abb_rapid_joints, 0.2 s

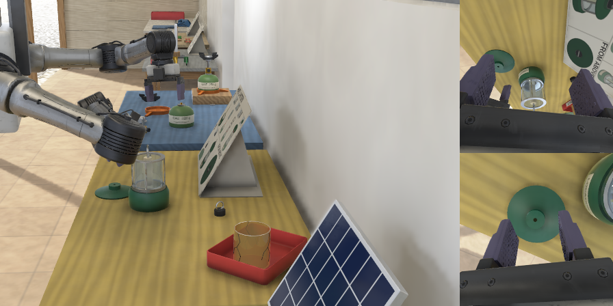R joints 70 37 -92 140 47 -89 -102, 352 -85 112, 34 15 -93, 41 -91 0, 52. L joints 83 27 -71 100 87 -97 131, 525 70 258, 4 -15 -99, 86 -49 11, 94. Torso joints 368. Base. Camera 231 -1813 643, 25 92 -29, 97 -26 1
T_ROB_R: MoveAbsJ [69.8,37.1,-92.1,140.3,47.3,-88.8,-101.7], vmax, fine, tool0;
T_ROB_R: g_MoveTo 51.9;
T_ROB_L: MoveAbsJ [82.7,27.5,-71.5,99.6,86.8,-97.1,130.6], vmax, fine, tool0;
T_ROB_L: g_MoveTo 94.0;
Set_torso [367.6];
Set_base [0.0,0.0,0.0];

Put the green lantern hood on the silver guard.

T_ROB_R: MoveAbsJ [66.7,36.1,-95.6,137.7,42.3,-85.8,-104.4], vmax, fine, tool0;
T_ROB_L: MoveAbsJ [82.7,27.4,-71.5,99.6,86.8,-97.0,130.6], vmax, fine, tool0;
Set_base [0.0,0.1,0.0];
